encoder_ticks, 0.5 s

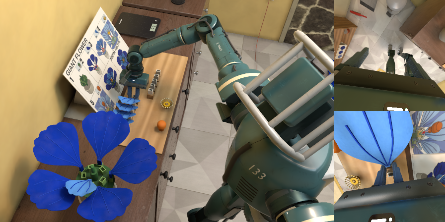R joints 80 92 -109 83 108 -59 -82, 330 -567 61, 9 19 -98, 90 -43 0, 18. L joints 105 56 -90 113 -78 97 -122, 407 235 298, 0 0 -100, 0 -100 0, 110. Torso joints 440. Base. Camera 467 447 1242, -17 -61 -78, -98 21 5
2958,3098,807,2992,3280,1379,1111,18,3237,2689,1020,3339,1161,3157,659,110,440,0,0,2048

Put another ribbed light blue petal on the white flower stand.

2957,3096,807,2990,3281,1379,1111,9,3237,2689,1020,3339,1161,3157,659,110,440,0,0,2048
